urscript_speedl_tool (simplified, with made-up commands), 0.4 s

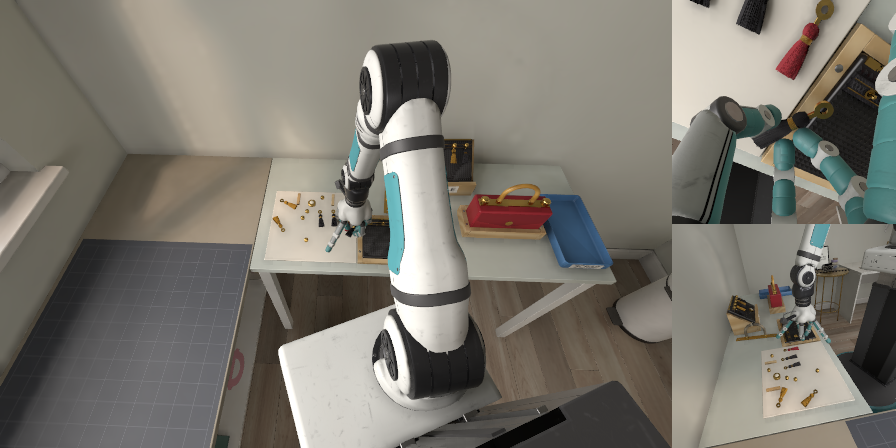R 56 856 555, 0 100 0, 90 0 -43, 17, tips 0 -17 147, 106 -35 135, 9 13 146, -9 13 146, -107 -35 135. Camera 924, 0 83 56, 100 0 0

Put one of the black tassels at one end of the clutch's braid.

speedl(in_tool([0.083, 0.107, -0.011, 0.00, -0.01, -0.88]), a=5)
rq_move(252)
set_thumb([0.000, 0.000, 0.000])
set_index([0.000, 0.000, 0.000])
set_middle([0.000, 0.000, 0.000])
set_ring([0.000, 0.000, 0.000])
set_little([0.000, 0.000, 0.000])
